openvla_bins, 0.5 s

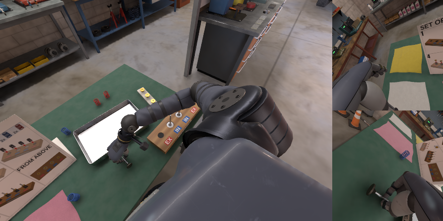R -204 231 642, -1 56 83, -69 59 -41, 0, tips 15 38 124, 16 55 126, 7 45 63, -10 42 56, -22 41 51. L -605 433 103, 0 57 82, 100 7 -5, 96, tips 15 12 123, 21 -106 124, 4 -106 125, -13 -107 122, -28 -104 102. Base. Head -50 55. Camera 674, 0 -57 -82

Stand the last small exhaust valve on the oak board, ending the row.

127 121 119 152 106 143 0 128 128 128 128 128 128 128 128 128 128 128 128 128 128 128 128 128 128 128 128 128 255 128 128 128 128 128 128 128 128 128 128 128 128 128 128 128 128 128 128 128 128
